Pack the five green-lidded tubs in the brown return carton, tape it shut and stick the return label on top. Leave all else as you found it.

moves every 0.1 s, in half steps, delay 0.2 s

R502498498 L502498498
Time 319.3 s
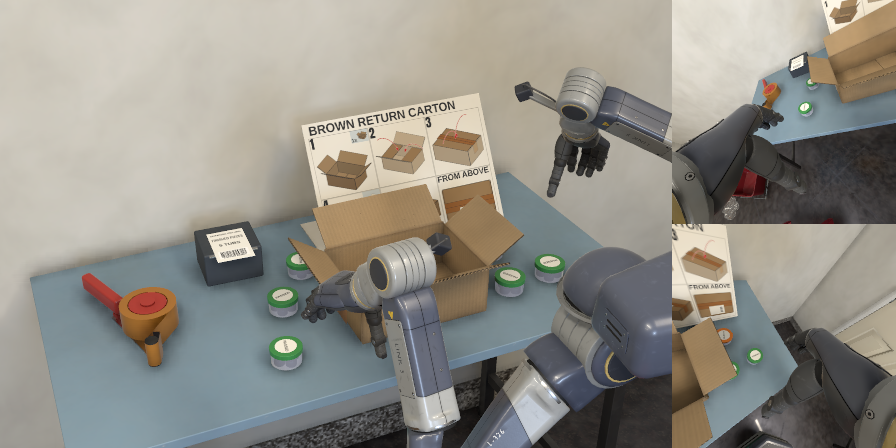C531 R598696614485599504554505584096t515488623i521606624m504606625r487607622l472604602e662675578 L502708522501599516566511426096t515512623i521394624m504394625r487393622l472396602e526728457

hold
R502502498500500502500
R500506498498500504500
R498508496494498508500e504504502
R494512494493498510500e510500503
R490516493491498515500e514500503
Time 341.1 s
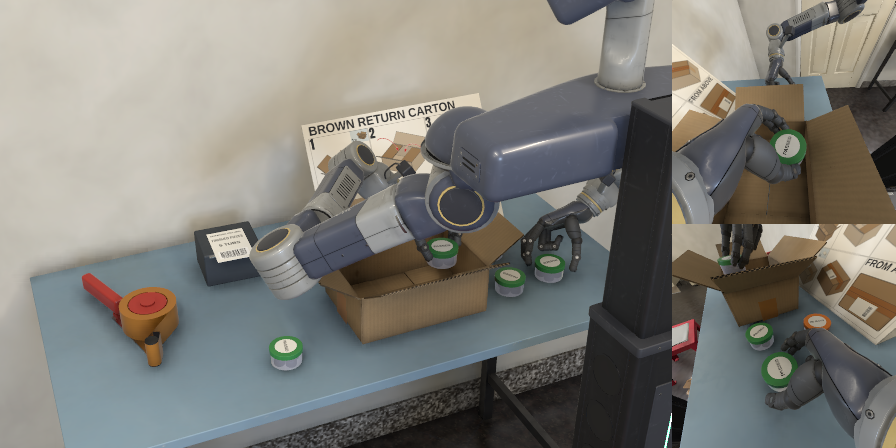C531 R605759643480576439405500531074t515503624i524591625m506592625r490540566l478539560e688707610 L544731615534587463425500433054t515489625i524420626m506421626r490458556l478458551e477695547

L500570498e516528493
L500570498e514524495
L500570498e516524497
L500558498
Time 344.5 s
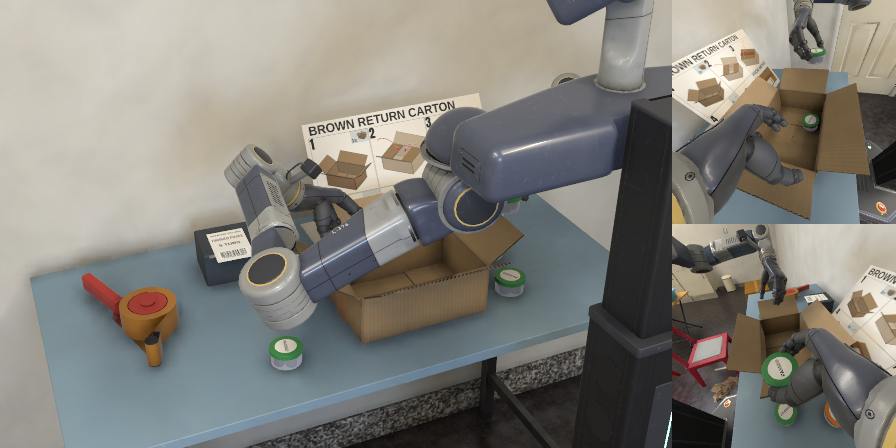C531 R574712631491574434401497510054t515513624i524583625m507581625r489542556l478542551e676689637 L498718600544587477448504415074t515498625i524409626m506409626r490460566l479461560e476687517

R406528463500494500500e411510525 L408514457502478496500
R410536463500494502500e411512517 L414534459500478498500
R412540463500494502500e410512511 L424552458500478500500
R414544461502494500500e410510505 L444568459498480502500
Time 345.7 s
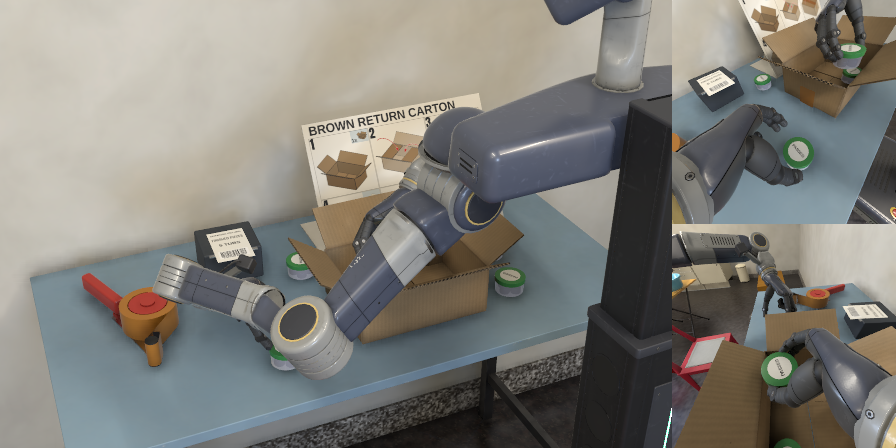C531 R519731604502577436400500496054t516513624i524583625m507581625r490543556l478542551e622691644 L466748577550586493486501401074t515498625i524409626m506409626r490460566l479461560e489697502

Rt500518498 L502498498
R502516498 L506508496
R504544500500500504500 L514524497
R506564500 L520536497
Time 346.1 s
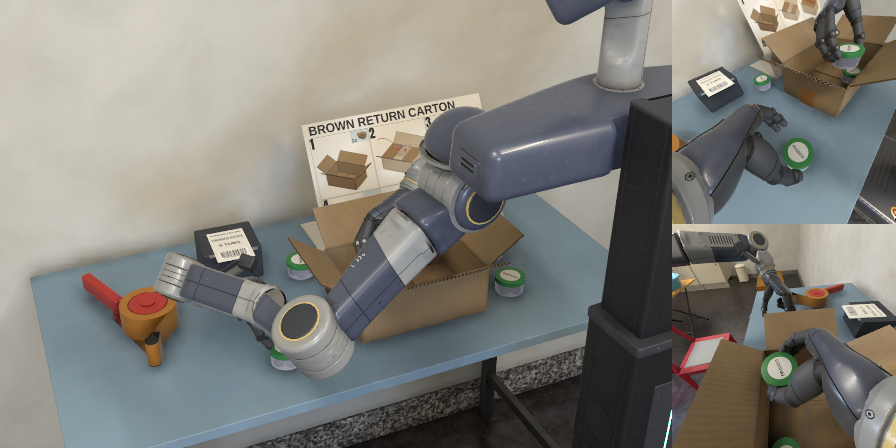C531 R519731605502577436400500497054t516513624i524583625m507581625r490543556l478542551e622691644 L466748577550586493486500401074t515498625i524409626m506409626r490460566l479461560e488697502

R506570502e501534480 L520540497
R504570500500500502500e495530480 L518534497
R502568498e493530478 L514524497
R502556498 L510514497
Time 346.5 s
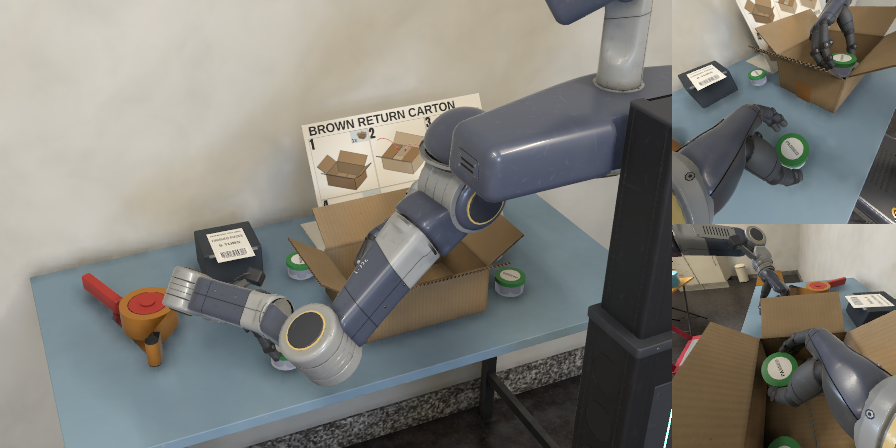C531 R520744605501577436400498497054t515513624i524583625m507581625r490543556l478542551e622698640 L469755577550586493486500401074t515498625i524409626m506409626r490460566l479461560e491701502

R502536498
R504518500
hold
R502500500 L502498500
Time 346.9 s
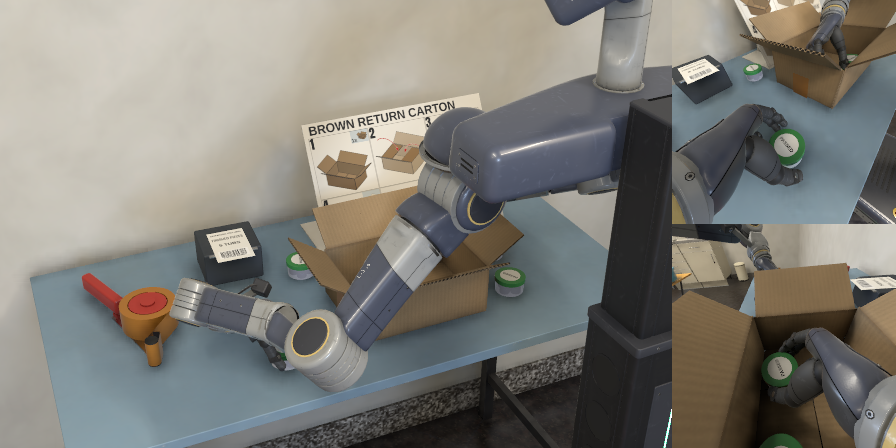C531 R519757605501576436400498497054t515513624i524583625m507581625r490543556l478542551e621704636 L471759577550586493486500401074t515498625i524409626m506409626r490460566l479461560e493703502

hold
hold
Rt501509499i499495500m500496499 Lt500492500i500508500m500508500
Rt500501500i500499500m500499500 Lt500489500i500512500m500512500
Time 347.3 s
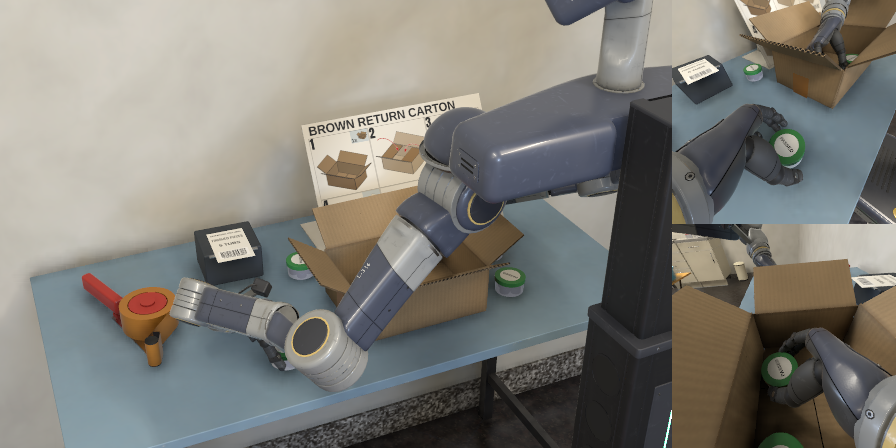C531 R520758605500577436400498497054t515513624i524583625m507581625r490543556l478542551e621704636 L471759577550587493486500401074t515498625i524409626m506409626r490460566l479461560e493703502

Rt500499500i500502500m500502500 Lt500489500i500511500m500512500
Rt500498500i500503500m500503500 Lt500497500i500505500m500505500
Rt500497500i500504500m500504500 Lt500498500i499501500m500501500
Rt500492500i500507500m500507500r500499502l500499501 Lt500490500i499503500m500503499r500499498l500500498
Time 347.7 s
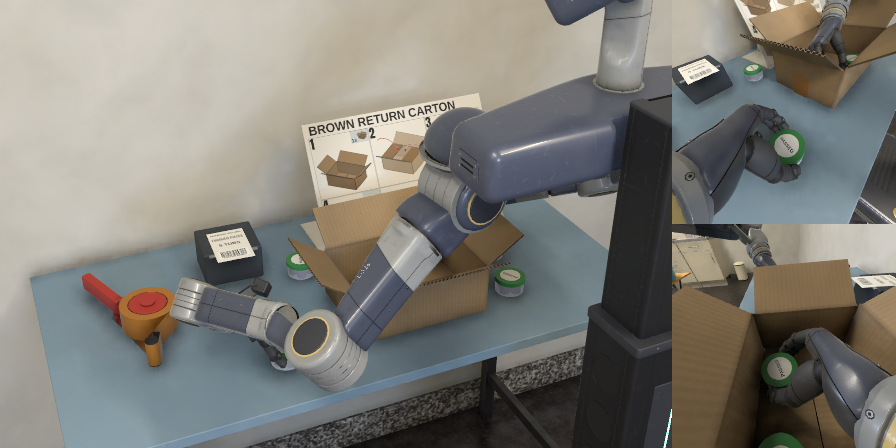C531 R520758605500577436400498497058t515511624i524584625m507583625r490543556l478542551e621704636 L471759577550586493486500401056t515490625i524419626m506420626r490460566l479461560e493703502

Rt500492500m500507500r500500504l500500503 Lt501483498i499507499m500506498r500500497l501500497
Ri500503500r500499505l500499503 Lt501482498i500508499m500507498
Rr500499503l501498506 Lt501482498i499510499m500509498r500500497l501499497
Rr500497504 Lm500510498r500500497
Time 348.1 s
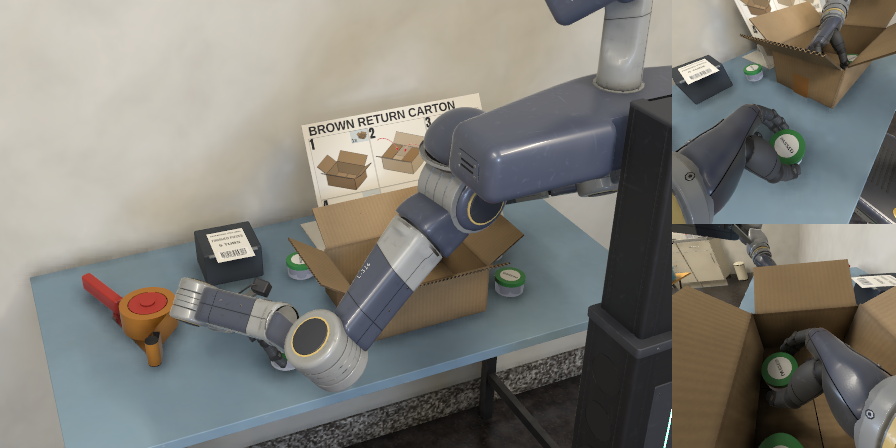C531 R520758605500577436400498497072t515503624i524591625m507590625r490543559l478541553e621704636 L471759577550586493486500401054t515488625i524419625m506419625r490460564l479461557e493703502

R506474502502502500500l500500503 L496476504r500500497l500500498e488484499
R512434507506504502500r500499503l501500502 L489436515498496498500r500500497l500500498e474468501
R525410519512508501500 L487408525496494496500e468462506
R544410530520512503500r500500502 L490402533496492494500r500499497l500499498e466462510
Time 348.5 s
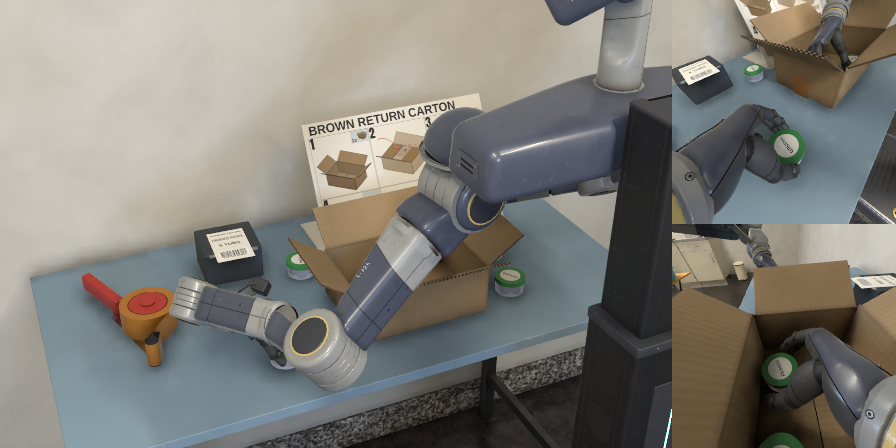C531 R520755605500577436400498497074t515502624i524591625m507591625r490540563l478539558e622703637 L471757577550587493486500401054t515488625i524419625m506420625r491460561l479460555e492701502

R560418537524518503500r500500502 L494404538496488494500e469462512
R570424536522522503500 L500404540496488498500e472462509
R576428530518522503500 L508406542498488502500r499499499l500499499e478464505
R581432526516524501500 L520410545500486502500e482468503
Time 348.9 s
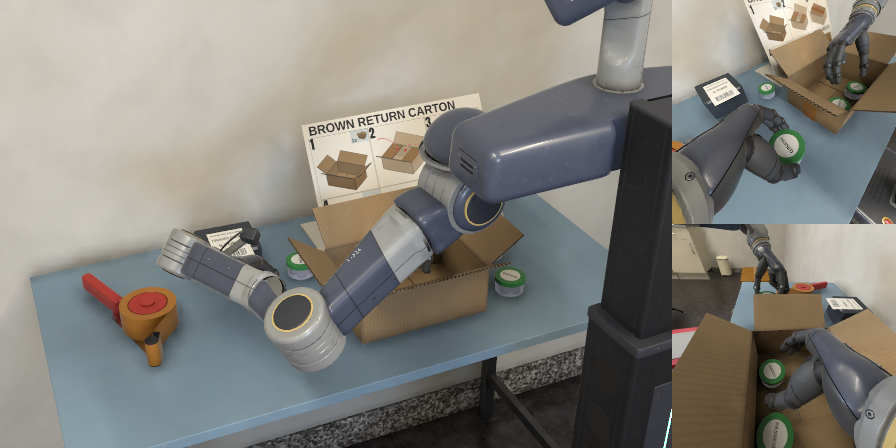C531 R530735614491586450401495509074t515502624i524591625m507591625r490540566l479539559e641687648 L468734585553584494494497400054t515488625i524419625m506420625r491459557l479460552e484690503

R585438525512526499500 L537424548500486502500e486474503
R589446525508528500500 L555442553500486502500r500499499l500499499e490482505
R596456527508532498500 L569466554502484500500e496494504
R600468529506532494500 L581494552502484500500e500506504
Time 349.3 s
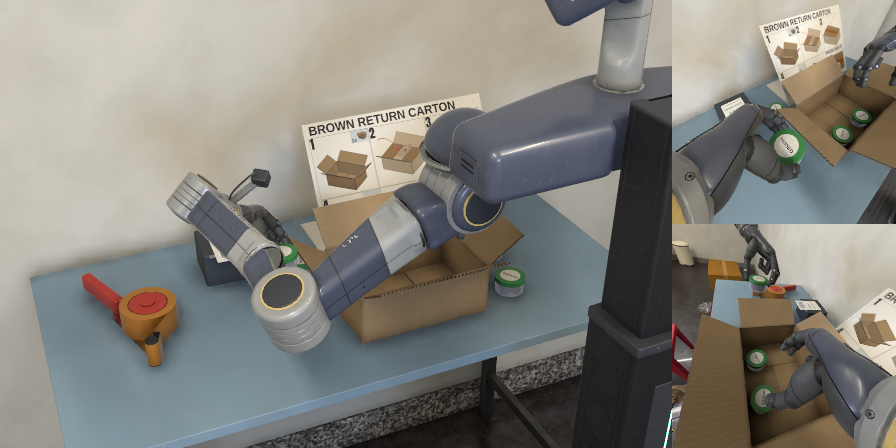C531 R545722620483591462404492525074t515502624i524591625m507591625r490540566l479539559e656677650 L472718595552585498502496400054t515488625i524419625m506420625r490458557l478459552e481685503

R600482531504532494500 L587516545502486500500e504516504
R600494535506534494500 L588530541504488502500e506520506
R598508535506536494500 L588536537504490502500
R596524535506536494500 L590540531504494502500
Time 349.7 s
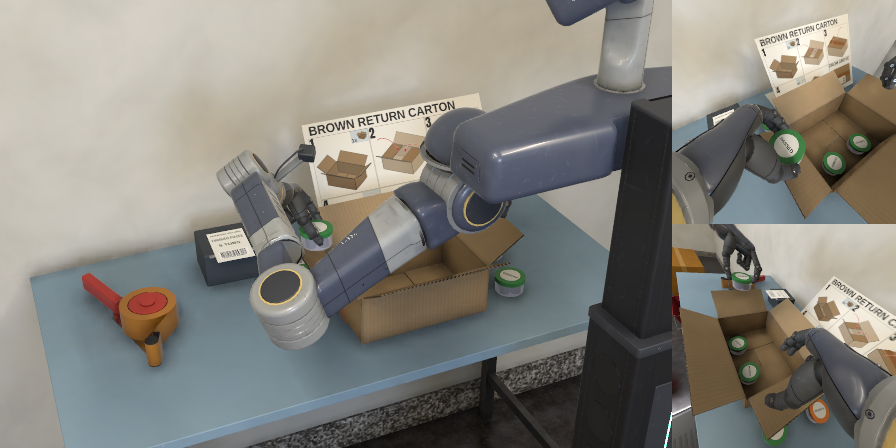C531 R566715627477593472412492548074t515502624i524591625m507591625r490540566l479539559e680670641 L488715607552585504514496401054t515488625i524419625m506420625r490458556l478458551e481686504

R588542533506534496500 L592540529504496502500
R578558530506532496500 L594538527502496502500
R559574521504530496500 L593536525e496522534
R537590510500526494500 L593534525500498502500
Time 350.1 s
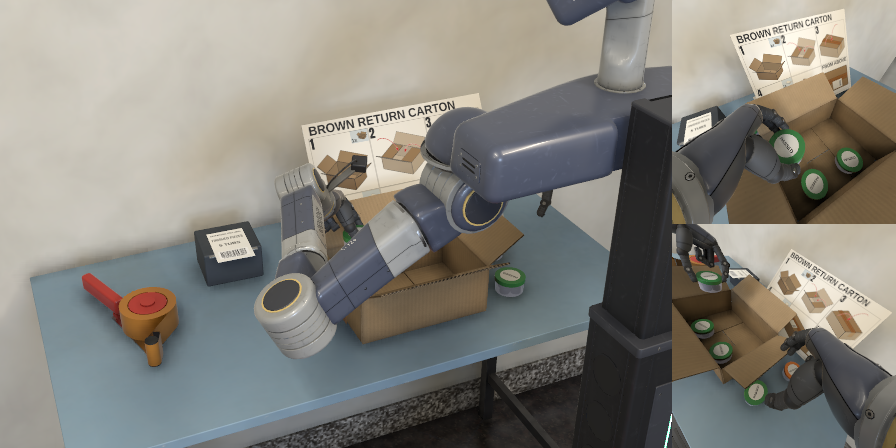C531 R587720635474595483428492569074t515502624i524591625m507591625r490540566l479539559e699673623 L508724615550586509519499402054t515488625i524419625m506420625r490458556l478458551e482692507

R516600501496520492500 L571524518
R500602494493516490500 L532510506
R493578490493510490500
R496536492
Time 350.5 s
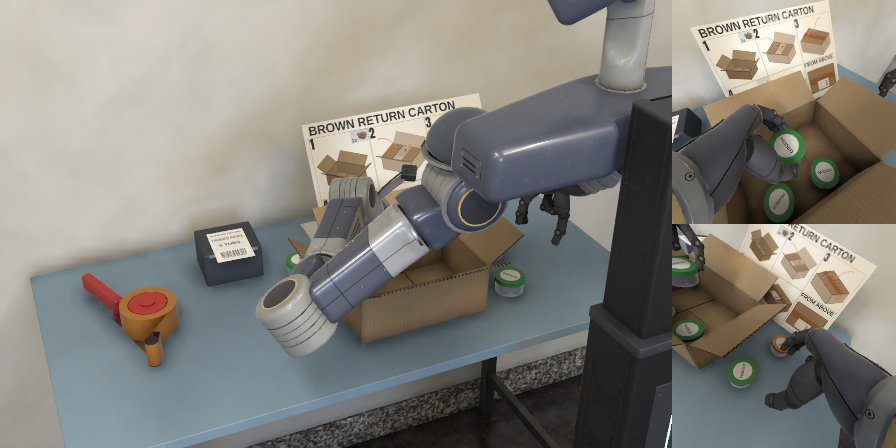C531 R596740639474596488443495582074t515502624i524591625m507591625r490540566l479539559e702689609 L527731621549587510520500402054t515488625i524419625m506420625r490458556l478458551e482698515

Re496500508 L500500498
hold
hold
hold
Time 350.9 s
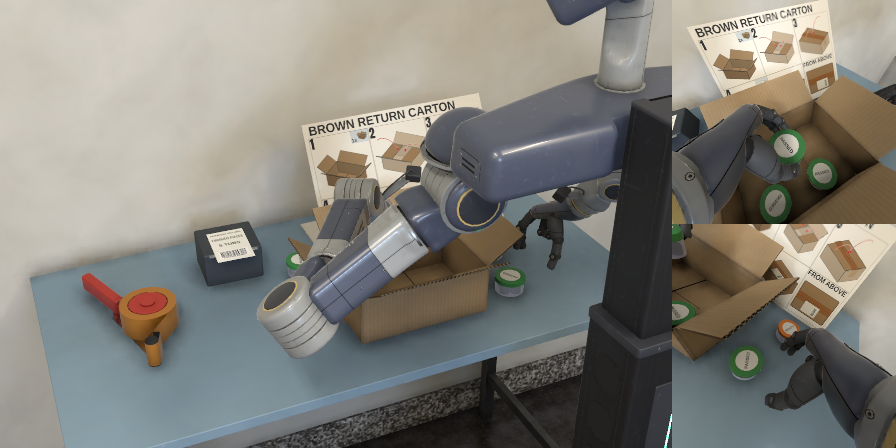C531 R595750638478597486447500585074t515502624i524591625m507591625r490540566l479539559e698696607 L528732621549587510520500402054t515488625i524419625m506420625r490458556l478458551e482698516

hold
L500500498
L500500498
L500500498
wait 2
R479514487 L502528498502500500500
R457530474 L504558496504500500500
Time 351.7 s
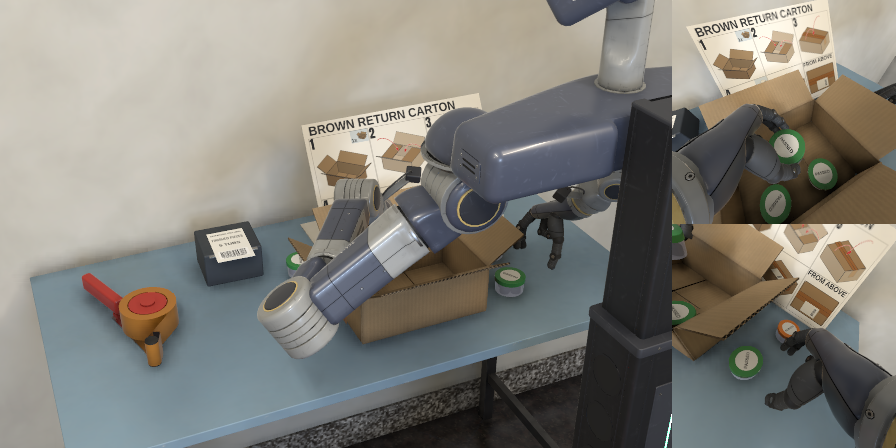C531 R595750638478597486447500585074t515502624i524591625m507591625r490540566l479539559e698696608 L528732621549587510520500402054t515488625i524419625m506420625r490458556l478458551e482698516

R448534469 L502568496
R452532470 L500570496e518516491
R467524478 L500570498e514514495
R481514485 L502564498e514516499
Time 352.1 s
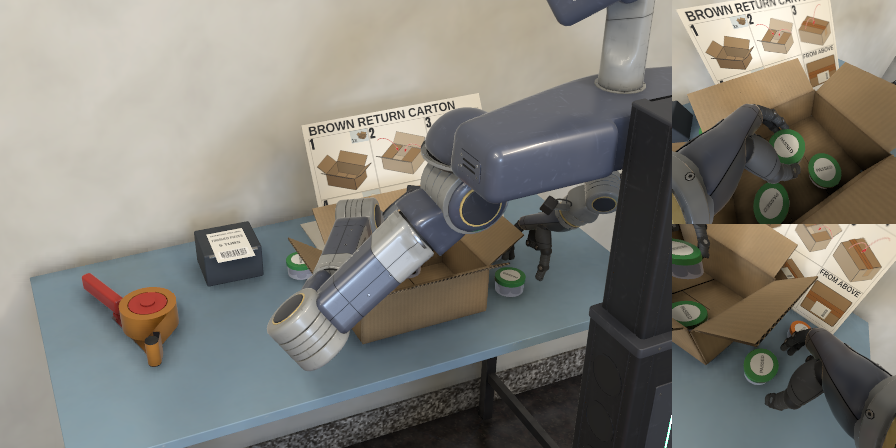C531 R588755633478597486447500585074t515502624i524591625m507591625r490540566l479539559e692705608 L528742620549586511520501402054t515488625i524419625m506420625r490458556l478458551e486703513

L502546498e510512499
L500526500e504506502
L500510500
L502502498
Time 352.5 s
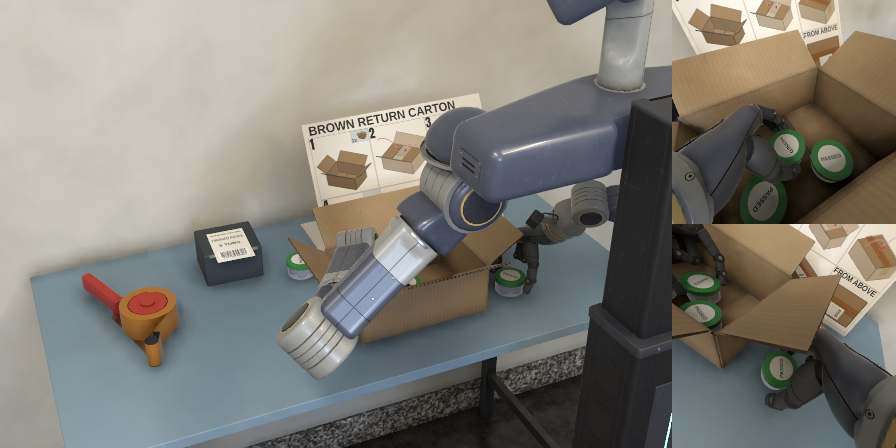C531 R582759630478597486447500585074t515502624i524591625m507591625r490540566l479539559e687710607 L528757620549586511520501402054t515488625i524419625m506420625r490458556l478458551e489706513

hold
hold
Lt500482497i500510499r500499500
hold
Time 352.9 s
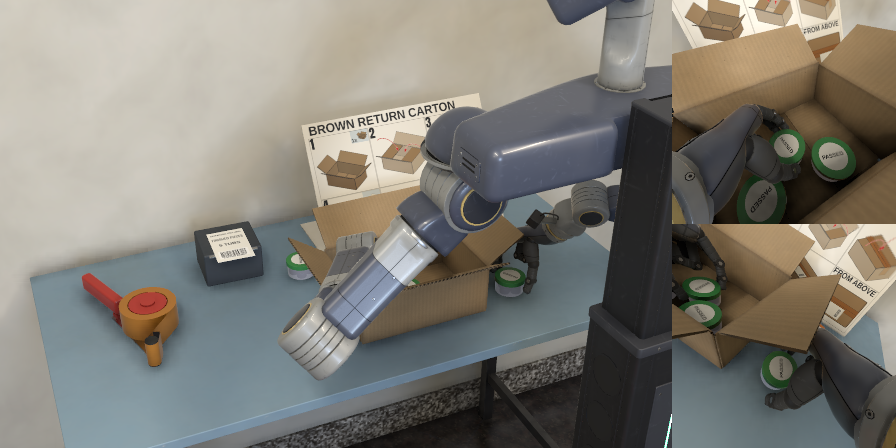C531 R582759630478597486447500585074t515502624i524591625m507591625r490540566l479539559e687710607 L528758620549586511520501402054t515488625i524419625m506420625r490458556l478458551e489706513

L500498500
hold
hold
hold
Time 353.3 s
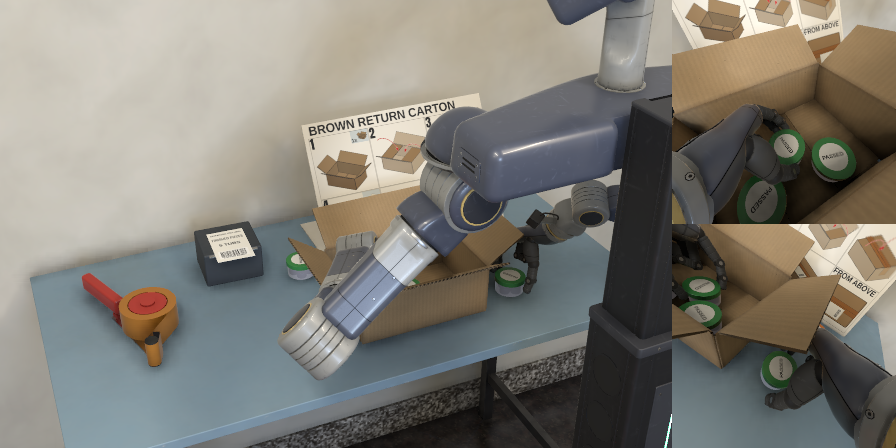C531 R582759630478597486447500585074t515502624i524591625m507591625r490540566l479539559e687710607 L528758620549586511520501402054t514489624i524419625m506420625r490457556l478458551e489706513

Rt500509500i500492500m499491500 Lt501491500i500505500m500505500
Rt500512500i500488500m499488500 Lt501500500i500500501m500501500
Rt499512500i500488500m500488500 Lt500501500i500498500m500499500
Rt500502500i499499500m500499500r500501499 Lt500502500i500497500m500497500
Rt500508500i499498500m500499500r500501498l500500499 Lt500503500i500496500m500496500
Rt501515499i499495500m500496499r500500497l500500497 Lt500507500i500493500m500491500r500501502l500501501
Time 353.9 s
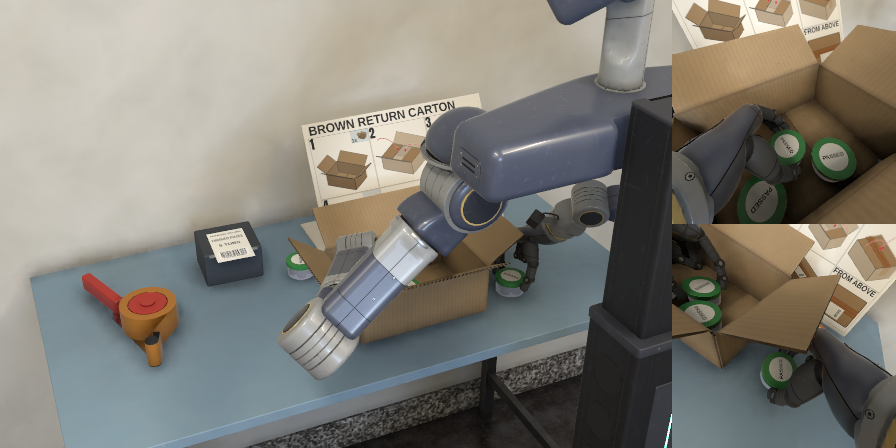C531 R582759630478597486447500585056t515510624i524582626m506581625r490540566l479539559e687710607 L528758620549586511520501402057t514491624i525418626m506419626r490457556l478458551e489706513

Rt501517498i499493499m500493498r500500497l501500497 Lt500507500i499493500m500492500r500503503l501503503
Rt501517498i499490499m500490498r500500497 Lr500502506l501502506
Rt501517498i499489499r500500497l501501498 Lt501501500r500501504l500500504
Rr500500497l500500498 Ll500500503
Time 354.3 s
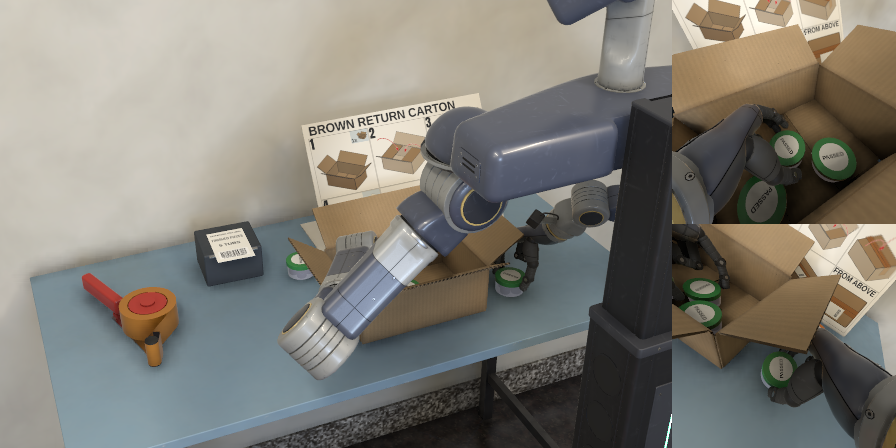C531 R582759630478597486447500585055t515513625i524583626m506582625r490540563l479539557e687710607 L528758620549586511520501402071t514497624i524411626m506411626r490458558l478459552e489706513

R512480505500502500500l500500498 L502474500502500500500r500500502l500500502
R533446516r500501497l500500498 L504434502
R547420524498502500500 L506408506504502502500r500500502l500500502
R549412523r500501498l500501498 L509402514506504502500r500500502
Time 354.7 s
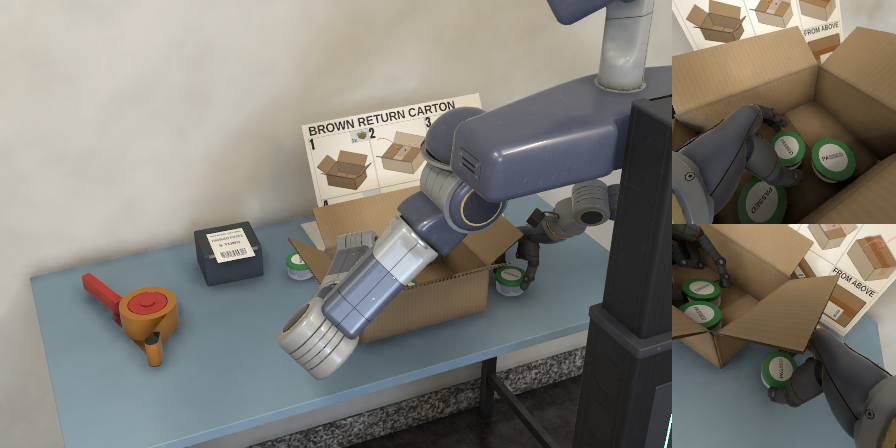C531 R583757631478597486447500585054t515512625i524582625m506581625r490540560l479539554e688709607 L528755621549586512520502402074t515498624i524409626m506409626r490460562l478460557e489706513

R537408520498504500500 L501404520506504504500r500500502
R521406519498506500500r500501498e514452533 L487410527506506506500r500500502l501501501e460464538
R501404514498506500500e495460552 L468420534504510506500
R483404511498506500500r500501499l500501499e470468572 L446432539502510508500
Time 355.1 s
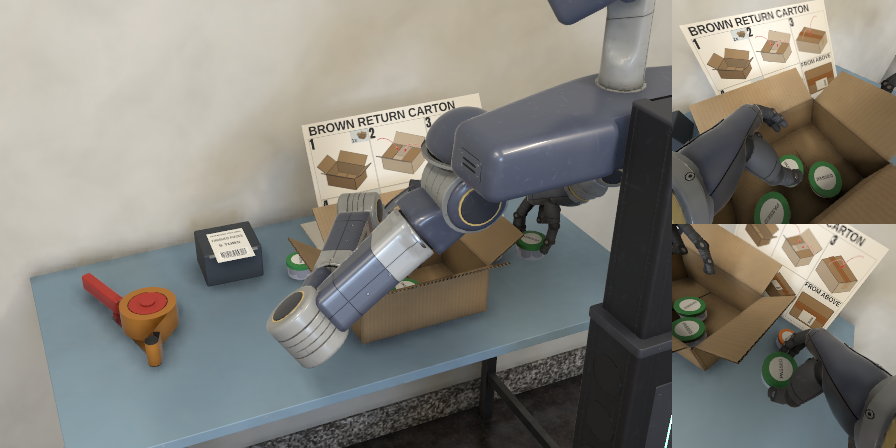C531 R593738636477596486449501586054t515512625i524582625m506581625r490541558l478540552e696698610 L529735624548587514519506402074t515498624i524409626m506409626r490460565l478460559e485702516

R462412508498508500500e445470591 L432444538503510510500
R446420503500508500500r499501499e419466602 L422458536503510510500
R432428504500510500500e399462603 L416474535501510510500
R420440504502512500500e381458594 L412488533501510510500
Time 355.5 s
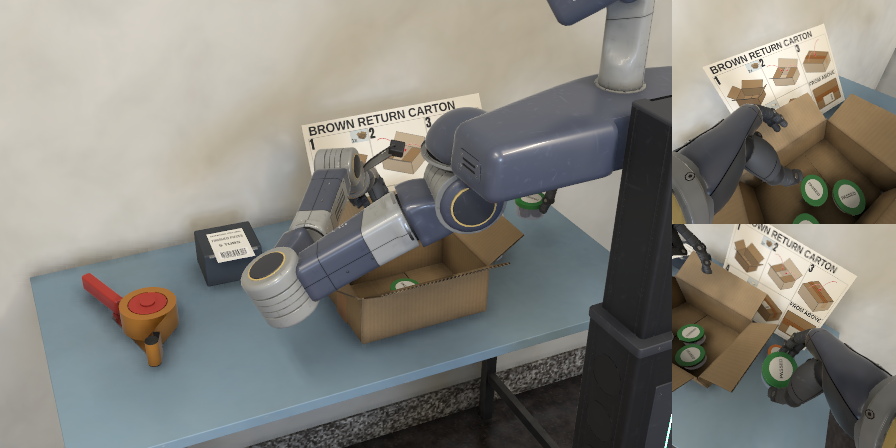C531 R590718639476596486454502589054t515512625i524582625m506581625r490542556l478541551e690689625 L518719632543589513511509401074t515498624i524409626m506409626r490460566l479461560e475690525

R410456503502512500500e374458579 L410502531502508508500
R404472501502514500500e369466559 L409516529502506508500
R402492499502514500500e374476539 L415532527501504510500
R402510495502514500500e381486522 L423548524499504510500
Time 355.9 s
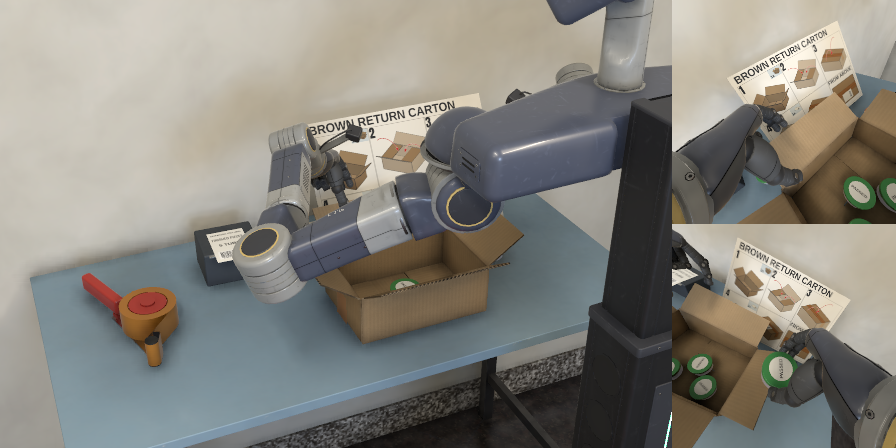C531 R569704640476596488463502593054t515512625i524582625m506581625r490543556l478541551e658679649 L495717641537592510502510401074t515498624i524409626m506409626r490460566l479461560e472685533

R407526491500514502500e394502508 L437564521497506510500
R413540485496514502500e406512497 L455574520495508510500
R417548478496514502500e409516489 L475584519491512511500
R420552472496512502500e413520481 L493592518489518511500
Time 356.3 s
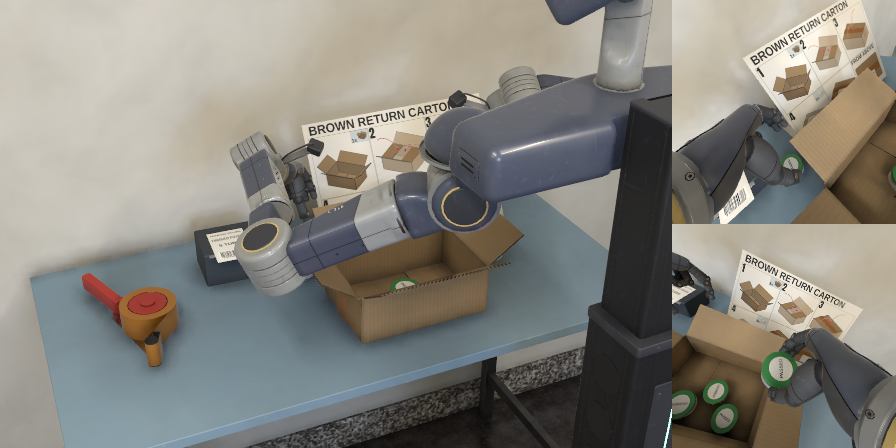C531 R550706640475596491472502596054t515512625i524582625m506581625r490543556l478541551e639677651 L480727645532594507498508400074t515498624i524409626m506409626r490460566l479461560e473687539

R424554466496512502500e419522474 L505572512490516509500
R426554460498512502500e416520466 L506532504
R425548454502512500500e412514461
R425542448504512500500e407510451
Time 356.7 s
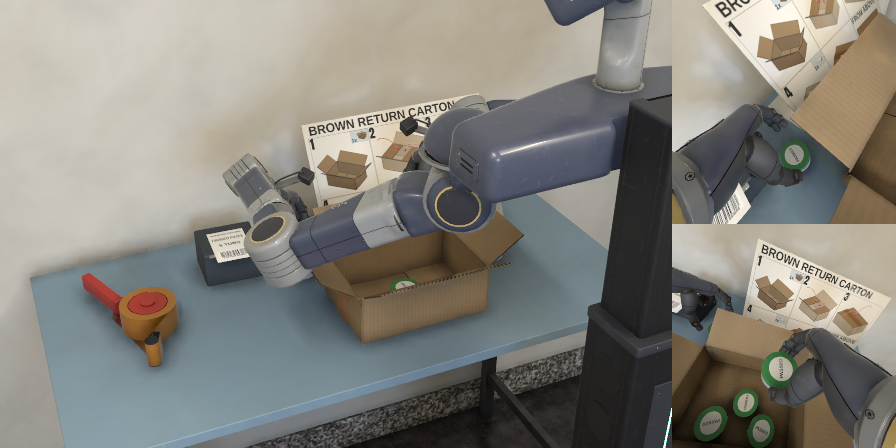C531 R529719633473596490483506598054t515512625i524582625m506581625r490543556l478541551e614682645 L476746649526596496485500401074t515498624i524409626m506409626r490460566l479461560e476691551

R425538444506514500500e407508441
R427534442508514498500e406502431
R445522453508510498500e429500440
R477508477e468498472
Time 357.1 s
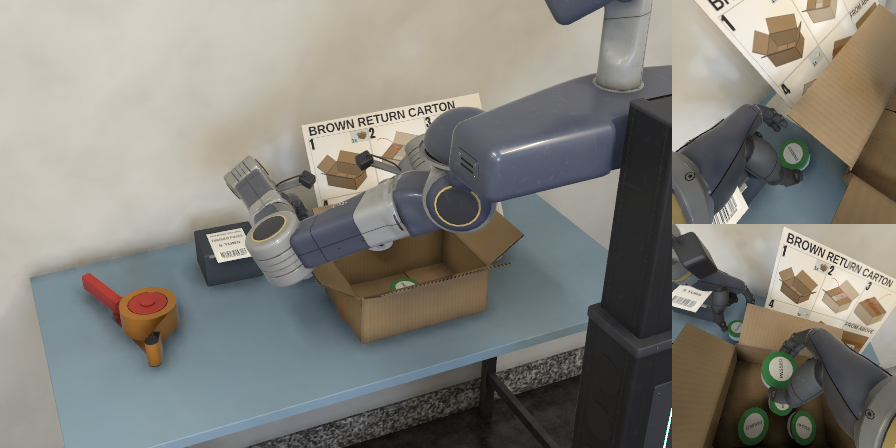C531 R512729621474596496494502600054t515512625i524582625m506581625r490543556l478541551e593683632 L476746649526597496486500401074t515498624i524409626m506409626r490460566l479461560e476691551

R498500496
hold
hold
hold
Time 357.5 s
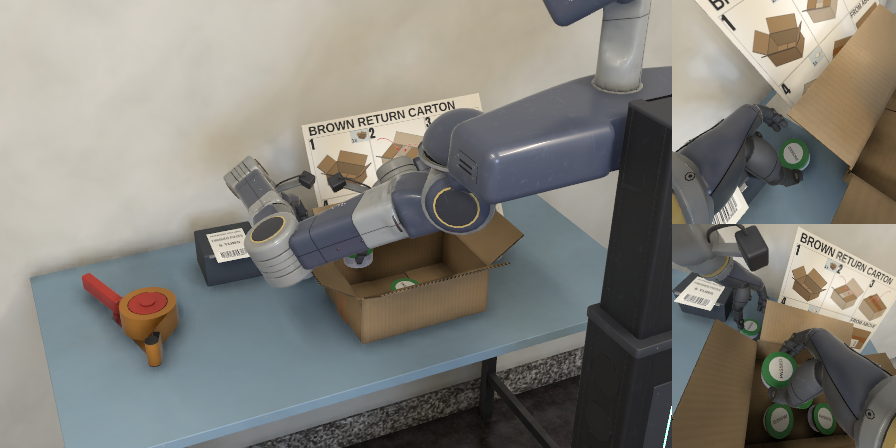C531 R506731617475597500497500600054t515512625i524582625m506581625r490543556l478541551e588683628 L476746649526597496486500401074t515498624i524409626m506409626r490460566l479461560e476691551

R502530498500500504500 L500518498
R504560500500500508500 L500538498
R504570502 L502546500
R504568500500500504500e505526490 L502542502
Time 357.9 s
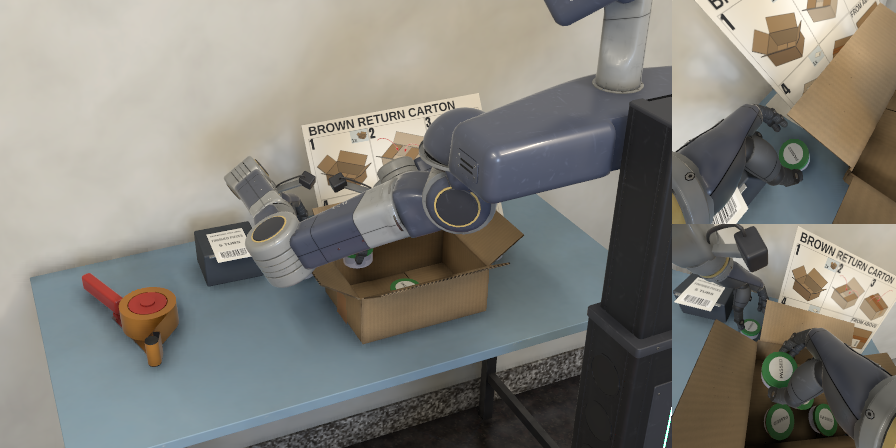C531 R506736617473596499497500600054t515512625i524582625m506581625r490543556l478541551e590687628 L476749649526597496486500401074t515498624i524409626m506409626r490460566l479461560e477693551

R504568498e503522488 L502532500
R502564498e501524484 L502522498
R502546498 L502510498
R504526500
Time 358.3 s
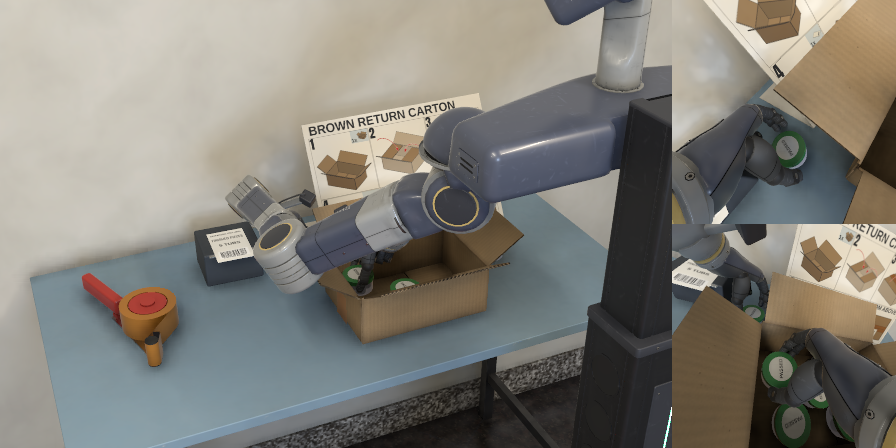C531 R506750617471596499497500600054t515512625i524582625m506581625r490543556l478541551e591691626 L476757649526597496486500401074t515498624i524409626m506409626r490460566l479461560e479696553

R504510500
hold
hold
hold
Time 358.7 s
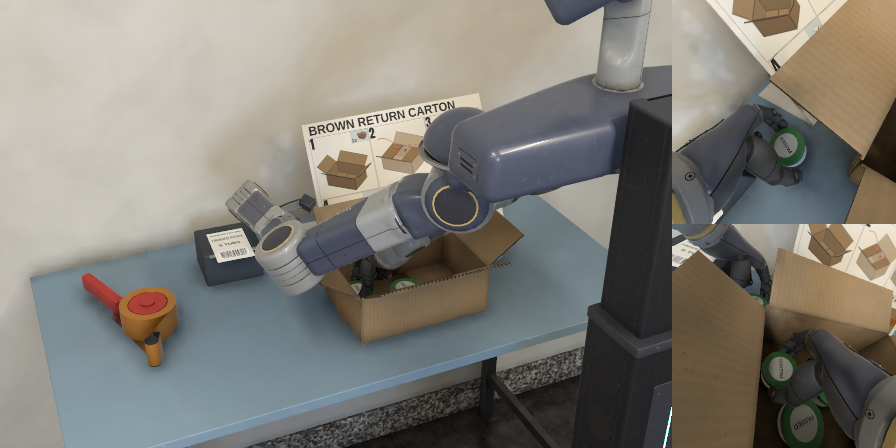C531 R506757617470596500497499600054t515512625i524582625m506581625r490543556l478541551e592695624 L476759649526597496486500401074t515498624i524409626m506409626r490460566l479461560e479696553

R502498500
hold
L504496500
hold
L504498498
hold
Rt502513498i500492499m500494499 Lt500495500i500502499m500504499
